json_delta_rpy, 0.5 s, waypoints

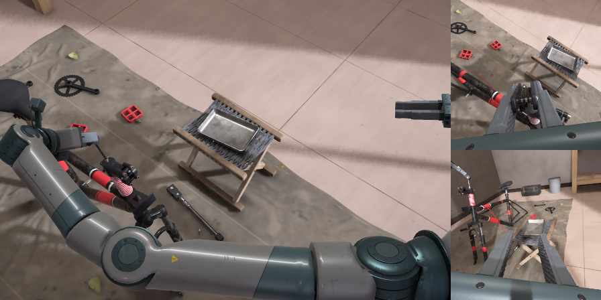R 649 -87 586, 33 91 -26, 85 -41 -33, 45. L 554 813 688, 61 -28 -74, -10 -95 28, 28. Camera -166 537 1596, 58 -7 -81, -11 -99 1

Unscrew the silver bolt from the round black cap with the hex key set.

{"right": {"position": {"x": 0.1, "y": 0.2, "z": -0.6}, "rotation": {"roll": -0.2, "pitch": -0.4, "yaw": -0.2}}, "left": {"position": {"x": -2.8, "y": -7.5, "z": 2.0}, "rotation": {"roll": 10.1, "pitch": 7.2, "yaw": 33.6}, "grip": 0.00}}
